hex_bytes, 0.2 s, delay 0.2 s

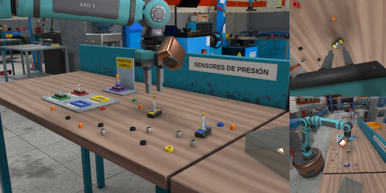R 24 207 900, 0 100 0, 84 0 54, 30. Camera 296, -1 25 97, 100 2 0

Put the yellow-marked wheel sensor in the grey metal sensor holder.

7F680390B800800800BA5
